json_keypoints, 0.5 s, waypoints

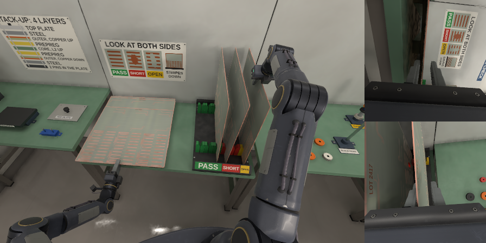R 670 -552 421, 47 -17 -86, -33 -94 0, 24. L 619 202 48, 95 -31 0, 0 0 100, 22. Base. Head -14 47. Camera 51 -20 924, 66 -16 -73, -24 -97 0
{"right": {"points": [613.0, -531.5, 525.1, 677.1, -531.1, 421.3, 662.7, -572.2, 421.4]}, "left": {"points": [505.3, 239.1, 47.9, 619.3, 201.8, 69.4, 619.4, 201.9, 27.0]}, "base": [0.0, 0.0, 0.000], "head": [-0.242, 0.819]}

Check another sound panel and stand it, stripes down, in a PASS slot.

{"right": {"points": [606.5, -529.0, 548.9, 670.2, -528.6, 444.9, 655.7, -569.6, 445.0]}, "left": {"points": [529.0, 232.2, 48.9, 643.0, 194.2, 68.9, 642.7, 194.4, 26.6]}, "base": [-0.2, -0.5, 0.000], "head": [-0.229, 0.810]}
